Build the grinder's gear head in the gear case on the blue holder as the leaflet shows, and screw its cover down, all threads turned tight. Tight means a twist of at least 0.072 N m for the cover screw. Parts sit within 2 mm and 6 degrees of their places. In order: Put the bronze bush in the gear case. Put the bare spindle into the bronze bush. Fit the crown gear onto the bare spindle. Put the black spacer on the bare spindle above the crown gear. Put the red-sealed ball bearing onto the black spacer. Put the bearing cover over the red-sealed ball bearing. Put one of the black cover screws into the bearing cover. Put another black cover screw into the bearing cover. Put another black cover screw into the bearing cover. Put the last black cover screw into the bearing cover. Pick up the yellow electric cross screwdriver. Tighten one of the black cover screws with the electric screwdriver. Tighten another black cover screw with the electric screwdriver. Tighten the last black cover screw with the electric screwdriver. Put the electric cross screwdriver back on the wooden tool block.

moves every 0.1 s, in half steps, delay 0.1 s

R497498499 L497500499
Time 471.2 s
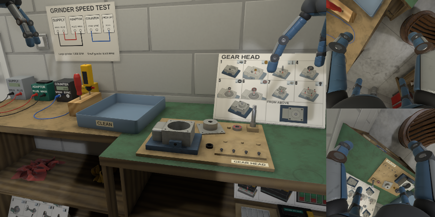C518 R591523382500600500408500540195t500390679i609500679m500609679r391500679e627437285 L372506450500600500592500460196t500610679i610500679m500390679r390500679e470437417

B503503500
B511511500
B521520500
B529528500
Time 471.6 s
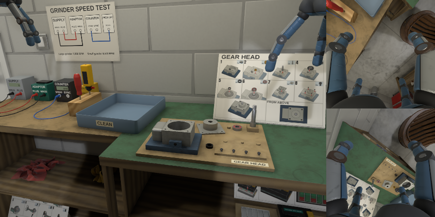C518 R590523385500600501408499540195t500390679i609500679m500609679r391500679e626437288 L371505453499600501592501460196t500610679i610500679m500390679r390500679e469438420

R492500510 L492508510 B533533500
B534534500
B531531500
B524524500
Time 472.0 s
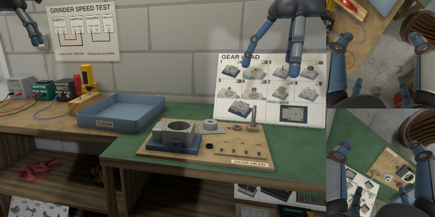C518 R582523407500600500408500540195t500390679i609500679m500609679r391500679e619437307 L363507474500600499592500460196t500610679i610500679m500390679r390500679e462438438

B515514499
hold
hold
hold
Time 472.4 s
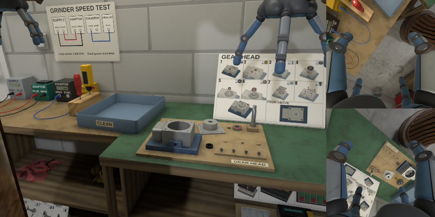C518 R579523412500600500408500540195t500390679i609500679m500609679r391500679e615437314 L361506480500600500592500460196t500610679i610500679m500390679r390500679e459437447

hold
hold
hold
hold
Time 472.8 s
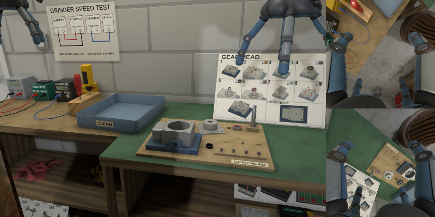C518 R580523412500600500408500540195t500390679i609500679m500609679r391500679e615437315 L362506480500600500592500460196t500610679i610500679m500390679r390500679e459438447

hold
hold
hold
hold
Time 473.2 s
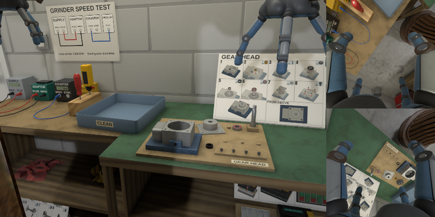C518 R580523412500600500408500540195t500390679i609500679m500609679r391500679e615437315 L361506480500600500592500460196t500610679i610500679m500390679r390500679e459437447

hold
L495500503
L494498501501500502500
L494496501502498503500e503520493
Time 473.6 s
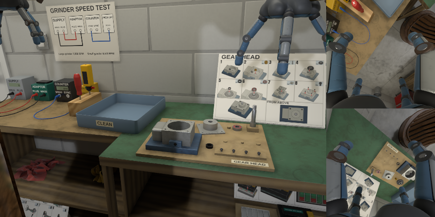C518 R580523412500600500408500540195t500390679i609500679m500609679r391500679e615437315 L361506480500600500592500460196t500610679i610500679m500390679r390500679e459437447

L492494503503498505500e506522491
L492492503501498506500e506520491
L493490504501498506500e504526491
L491490508504500507500e505528490
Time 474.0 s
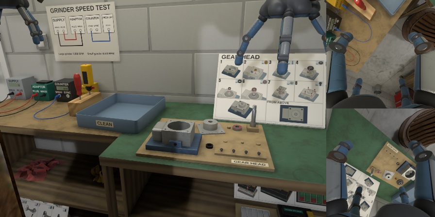C518 R580523412500600500408500540195t500390679i609500679m500609679r391500679e615437315 L360504481495600501592505461196t500610679i610500679m500390679r390500679e460441446

L491490508504500507500e503534489
L492488510505498508500e505538485
L493486511505498511500e506538482
L496484512506500510500e507538481
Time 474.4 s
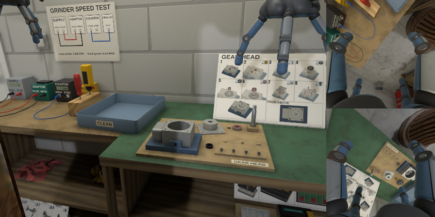C518 R580523412500600500408500540195t500390679i609500679m500609679r391500679e615437315 L359502484489599505592512463196t500610679i610500679m500390679r390500679e461448443

L499482513506500510500e504544481
L500480514507500512500e502550477
L502480518507502512500e501550476
L506480520507502512500e501548476
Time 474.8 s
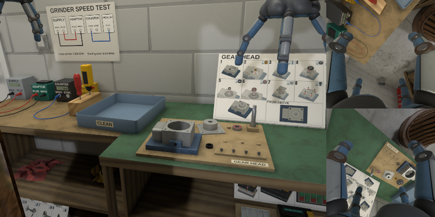C518 R580523412500600500408500540195t500390679i609500679m500609679r391500679e615437315 L359497487480598509590522463196t500610679i610500679m500390679r390500679e462457439

L510480520509502511500e501554471
L517478520510504513500e499558468
L523478521510504513500e498558466
L527480521510506513500e495558465
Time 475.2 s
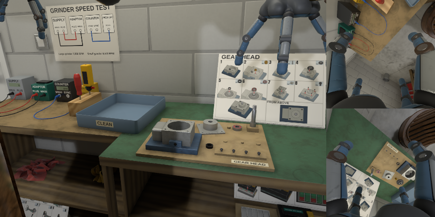C518 R580523412500600500408500540195t500390679i609500679m500609679r391500679e615437315 L362492492471594516587533463196t500610679i610500679m500390679r390500679e462469433

L532480520510508513500e493558462
L536482520509510511500e490558461
L541486519509510511500e486558462
L545490519511512510500e483560458
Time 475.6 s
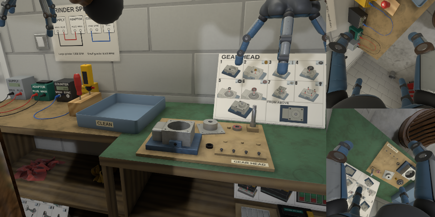C518 R580523412500600500408500540195t500390679i609500679m500609679r391500679e615437315 L370488497463590524581544461196t500610679i610500679m500390679r390500679e460482425

L548494517511512510500e479558459
L549500514508514509500e475556459
L550506511507514507500e471556461
L546512509507516507500e465554463
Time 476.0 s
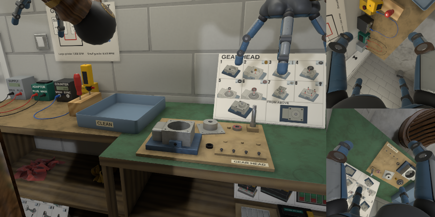C518 R580523412500600500408500540195t500390679i609500679m500609679r391500679e615437315 L382487502459585534573553457196t500610679i610500679m500390679r390500679e456495415

L542518507506516506500e461554463
L540524503503516505500e457550465
L536532501502518503500e454548465
L534538498499518503500e452546464
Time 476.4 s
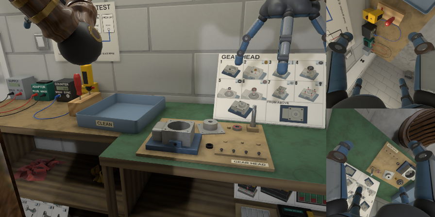C518 R580523412500600500408500540195t500390679i609500679m500609679r391500679e615437315 L392491504458581541564558451196t500610679i610500679m500390679r390500679e447507407

L530544495499518503500e450544465
L528548492497516502500e448542466
L525550487497516502500e448538466
L523554483496518500500e449534464
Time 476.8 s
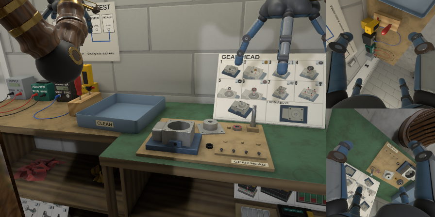C518 R580523412500600500408500540195t500390679i609500679m500609679r391500679e615437315 L400501503461580545556560442196t500610679i610500679m500390679r390500679e436517398

L522558479493518500500e449532464
L522558475491516501500e448528466
L521560473490516499500e450526465
L520560468490514499500e453522466
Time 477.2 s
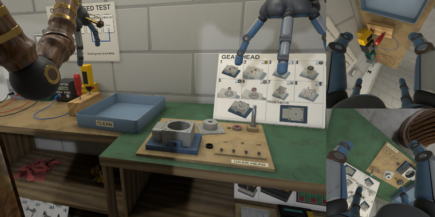C518 R580523412500600500408500540195t500390679i609500679m500609679r391500679e615437315 L406514498466582546547557433196t500610679i610500679m500390679r390500679e424525389

L518560465490514499500e454520465
L516560462489514497500e457518465
L514558458487514499500e460514466
L511556458487512499500e461512468
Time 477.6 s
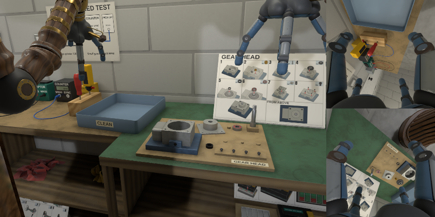C518 R580523412500600500408500540195t500390679i609500679m500609679r391500679e615437315 L411528490470585542539552424196t500610679i610500679m500390679r390500679e413530380

L511556458487510499500e462510469
L508554457487510499500
L507550455487510499500
L507546455489508497500
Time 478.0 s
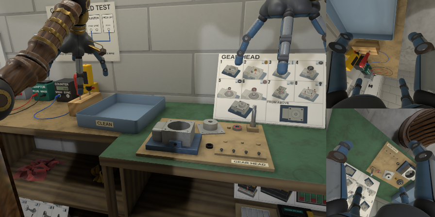C518 R580523412500600500408500540195t500390679i609500679m500609679r391500679e615437315 L414540480473589537533544417196t500610679i610500679m500390679r390500679e403532372

L504542457489508497500
L502538458489508497500
L502536461489506497500
L501532464489504497500
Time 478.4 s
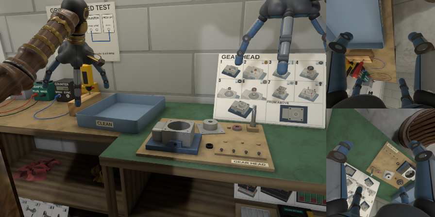C518 R580523412500600500408500540195t500390679i609500679m500609679r391500679e615437315 L416550471476592531528537412196t500610679i610500679m500390679r390500679e396534365

L500528467490504499500
L501524471493504500500
L500520477494504499500
L498514482494502499500
